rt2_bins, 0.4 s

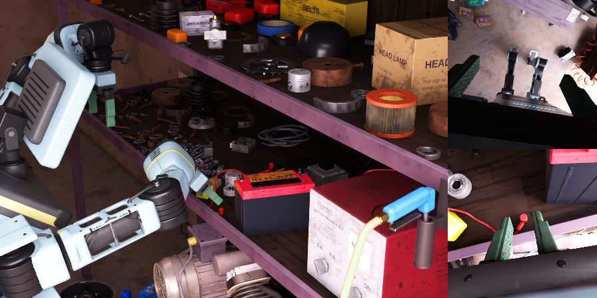R 695 11 64, 65 -5 -76, -6 -100 1, 28. L 422 108 329, -1 0 -100, 0 -100 0, 110. Camera -207 -1604 977, 46 80 -38, 86 -50 -1

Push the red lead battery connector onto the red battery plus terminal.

0 130 128 124 128 128 128 190 128 128 128 128 128 128 0
